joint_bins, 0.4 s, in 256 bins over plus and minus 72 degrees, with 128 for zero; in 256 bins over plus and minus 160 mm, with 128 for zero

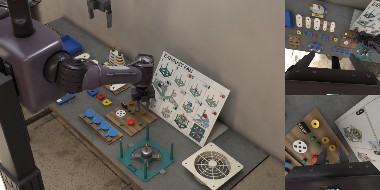R joints 69 17 -102 57 -64 -8 -105, 538 -123 52, 0 0 -100, 82 -57 0, 34. L joints 136 20 -124 91 -75 42 154, 511 116 467, 0 0 -100, 0 -100 0, 110. Torso joints 924. Base. Camera -576 -1173 1452, 55 52 -65, 68 -73 -1

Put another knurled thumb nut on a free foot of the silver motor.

128 129 128 129 128 128 128 79 128 128 128 128 128 128 128 255 128 128 128 128
